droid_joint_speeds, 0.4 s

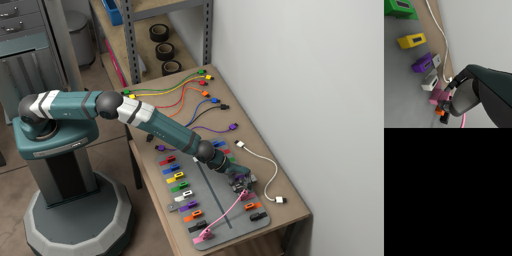R joints -52 64 55 11 -49, 564 630 48, 59 1 -81, 0 100 2, 10, tips 13 30 123, 15 65 125, 7 45 62. Torso joints 563. Base. Camera 1297 135 1434, -60 24 -76, 37 93 0

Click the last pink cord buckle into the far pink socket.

[0.00, -0.05, 0.04, 0.01, 0.00, 0.75, 0.000, -0.046, 0.007, -0.004, 0.051, 0.008, 0.000, -0.003, 0.013, 0.001, 0.000, 0.000, 0.000]
